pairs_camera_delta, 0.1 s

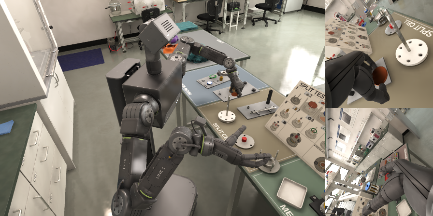R 253 94 579, 91 -34 25, 42 72 -56, 81, tips 13 -10 103, 18 89 104, 3 90 105, -11 90 102, -24 88 86. L 447 -77 1299, 8 79 60, -42 -52 74, 23, tips 13 -15 90, 14 -63 91, 5 -37 53, -9 -36 47, -18 -35 42. Base. Camera 852, -8 -79 -60

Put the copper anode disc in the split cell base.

R: position x=+0 y=+0 z=+0 rotation rx=+0.0 ry=+0.0 rz=-0.1 | L: position x=+15 y=+41 z=-57 rotation rx=+0.3 ry=+7.5 rz=+5.0 grip=-15 thumb thumb_x=+0 thumb_y=-3 thumb_z=-1 index index_x=+0 index_y=+5 index_z=-1 middle middle_x=+0 middle_y=+0 middle_z=+0 ring ring_x=+0 ring_y=+0 ring_z=+0 little little_x=+0 little_y=+0 little_z=+0 | base forward=+0 left=+0 turn_left=+0.0
